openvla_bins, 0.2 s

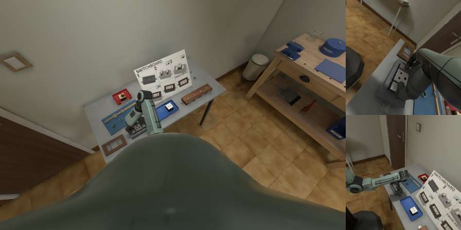R -246 84 898, 2 50 87, -83 49 -26, 29, tips 22 23 130, 22 90 132, 8 52 89, -13 48 79. Base. Camera 875, 0 -49 -87

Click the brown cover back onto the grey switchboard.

126 123 116 132 127 133 90 126 124 137 128 134 137 128 128 128 128 128 128 128 128 128
